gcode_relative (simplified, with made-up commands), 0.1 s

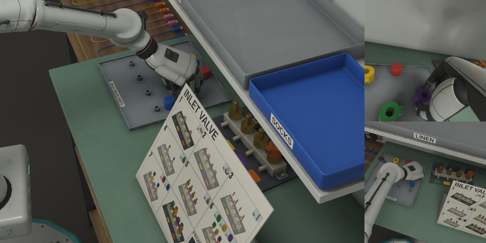R 673 176 33, 10 14 -99, 90 -43 3, 18, tips 22 40 175, 22 96 177, 9 61 104, -14 57 93, -30 56 83. Base. Camera 407 -1131 1130, 14 72 -68, 98 -22 -3

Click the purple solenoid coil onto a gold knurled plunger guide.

G91 G1 X0.0 Y0.0 Z0.0 A0.0 B0.0 C0.0 S24.7
